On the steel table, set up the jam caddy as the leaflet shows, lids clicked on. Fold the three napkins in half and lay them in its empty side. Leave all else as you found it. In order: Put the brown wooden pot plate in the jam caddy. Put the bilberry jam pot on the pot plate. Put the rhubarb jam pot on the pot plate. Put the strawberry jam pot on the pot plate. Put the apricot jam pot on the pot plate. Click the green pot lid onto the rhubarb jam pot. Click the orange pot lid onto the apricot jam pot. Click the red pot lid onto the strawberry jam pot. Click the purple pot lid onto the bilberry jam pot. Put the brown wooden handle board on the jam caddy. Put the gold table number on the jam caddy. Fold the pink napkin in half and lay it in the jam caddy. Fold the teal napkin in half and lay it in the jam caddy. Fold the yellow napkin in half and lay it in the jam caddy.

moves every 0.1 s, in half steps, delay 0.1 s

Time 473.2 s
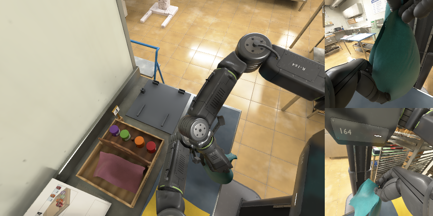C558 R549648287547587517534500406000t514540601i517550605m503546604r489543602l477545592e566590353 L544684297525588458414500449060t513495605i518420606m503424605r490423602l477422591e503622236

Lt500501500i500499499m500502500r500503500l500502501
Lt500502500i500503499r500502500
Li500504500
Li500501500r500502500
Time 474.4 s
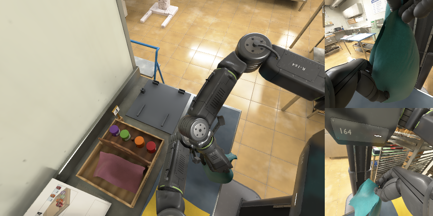C558 R549648287547587517534500406000t514540601i517550605m503546604r489543602l477545592e566590353 L544684297525588458414500449041t513484604i517430606m504430605r490431602l477430592e503622236

Lm500505500r500504500l500504500
Lt500501500i500501500m500502500r500503500l500502500
Lt499510501i500498500m500498500r500499500l500498500
Lt499514502i500496500m500496500r500496500l500496500
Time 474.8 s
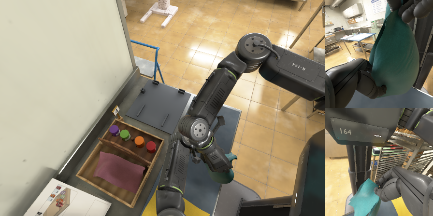C558 R549648287547587517534500406000t514540601i517550605m503546604r489543602l477545592e566590353 L544684297525588458414500449032t513479603i517434606m504434605r490434602l476432592e503622236

Lt499512501
hold
Lt500503500
hold
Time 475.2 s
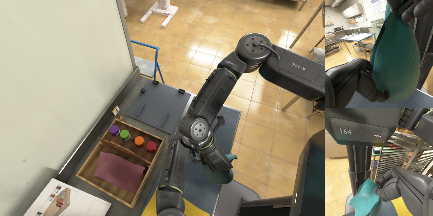C558 R549648287547587517534500406000t514540601i517550605m503546604r489543602l477545592e566590353 L544684297525588458414500449046t512490604i518431606m504431605r490430602l476429592e503622236

Lt500498500i500502500m500502500r500503500l501502500
Lt501492500i500503500m500501500r500506500l501506500
Lt501485498i500507499m500503499
Lt501480496i500510498m500505499r500505500l500504500
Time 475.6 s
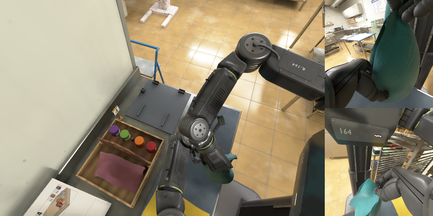C558 R549648287547587517534500406000t514540601i517550605m503546604r489543602l477545592e566590353 L544684297525588458414500449038t513484604i517434605m504432605r490435602l477434592e503622236

Lt501484496i500509498m500506499r500504500l500504500
Lt501491498i500506499m500506500r500505500l500505500
Lt500496500i500504500m500505500r500505500l500506500
Lt500501501r500505500
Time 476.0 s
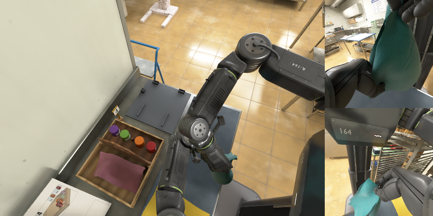C558 R549648287547587517534500406000t514540601i517550605m503546604r489543602l477545592e566590353 L544684297525588458414500449014t514468601i517444604m504439604r490441602l477439592e503622236

Lt499503502i500501501r500504500l500504500
Lt499504502i500499501m500501501r500504500l500503500
Lt499504502l500503500
Lt500503501m500502501r500503500l500503500
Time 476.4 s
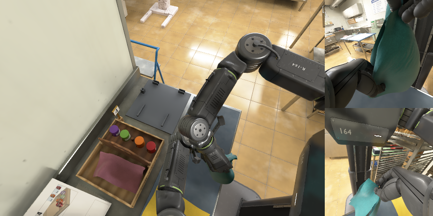C558 R549648287547587517534500406000t514540601i517550605m503546604r489543602l477545592e566590353 L544684297525588458414500449017t513472603i517444605m504441605r490445602l477443592e503622236

hold
Lr500502500l500502500
Lt500501500
Ll500501500
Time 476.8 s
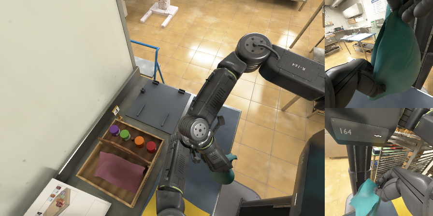C558 R549648287547587517534500406000t514540601i517550605m503546604r489543602l477545592e566590353 L544684297525588458414500449018t513474604i517444605m504443605r490447602l477446592e503622236

hold
Lt500501501
hold
hold
Li500501500m500501500r500501500l500501500
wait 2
L499498502t500502500i500498501m500498500r500497500l500496500
L497496503t500504500r500494500l500493500
L496494505t500504500i500497500r500493500l500493500
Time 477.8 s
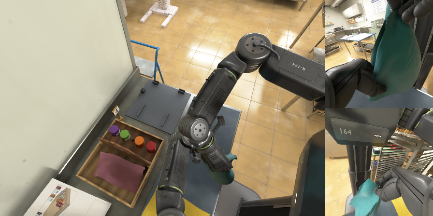C558 R549648287547587517534500406000t514540601i517550605m503546604r489543602l477545592e566590353 L544684297525587458414500449020t513476605i517444605m504443605r490447602l477445592e503622237

L497494503t500500499i500501500m500502500r500498500l500498500
L499496504t500499500i500502500
L499498502t500494499i500503500m500501500r500505500l500505500
Lt501488497i500506498m500502499l500505500
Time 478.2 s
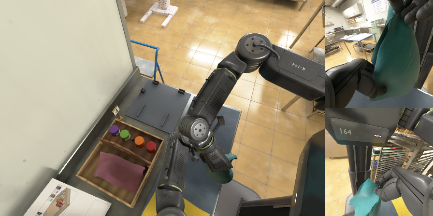C558 R549648287547587517534500406000t514540601i517550605m503546604r489543602l477545592e566590353 L543683298525587458414500449021t513477604i517444606m504444605r490444602l477442592e503622237

Lt501483495i500508497m500503498r500504500l500505500
Lm500503499
Lt501491497i500504499m500503499
Li500503500r500502500l500501500
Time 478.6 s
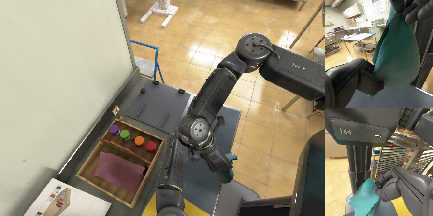C558 R549648287547587517534500406000t514540601i517550605m503546604r489543602l477545592e566590353 L543683298525588458414500449002t514463601i517451603m504446604r490448602l477447592e503622237

Lt501495499m500502500
Li500504499m500502500r500502500l500502500
Lt501494498i500505499m500502500r500502500
Lt500493498i499506499m500503500r500502500l500502500
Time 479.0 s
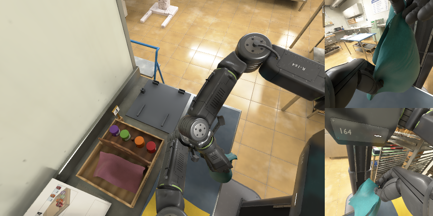C558 R549648287547587517534500406000t514540601i517550605m503546604r489543602l477545592e566590353 L543683298525588458414500449000t514462601i518450604m504449604r490450602l476449592e503622237

Lt500493497i499506498r500502500l500502500
Li499507498r500502500
Lt501492496m500503499r500502500l501502500
Li500508498
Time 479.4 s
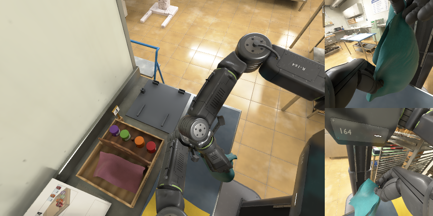C558 R549648287547587517534500406000t514540601i517550605m503546604r489543602l477545592e566590353 L543683298525588458414500449000t514462601i517451605m504450604r490453602l476451592e503622237

hold
Ll500501500
Lt501491496i500508497r500501500
hold
